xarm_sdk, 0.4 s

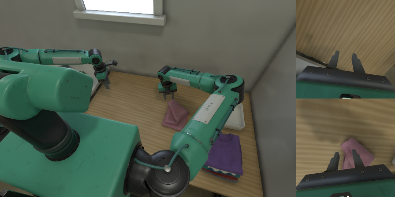R 636 -162 73, 2 -15 -99, 25 -96 14, 38. L 565 224 173, -1 -10 -99, -94 -33 5, 38. Base. Camera -28 -255 871, 60 22 -77, 28 -96 -5
right.set_servo_cartesian([636.4, -162.3, 73.1, 171.7, 1.2, 14.3])
right.set_gripper_position(294)
left.set_servo_cartesian([564.5, 223.9, 173.4, 177.4, -5.3, -70.3])
left.set_gripper_position(296)
base.move(0.0, 0.0, 0.0)

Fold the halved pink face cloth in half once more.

right.set_servo_cartesian([637.1, -160.7, 70.3, 173.7, 2.1, 31.7])
left.set_servo_cartesian([564.3, 223.9, 173.3, 177.3, -5.2, -70.3])
base.move(0.1, 0.0, 0.0)
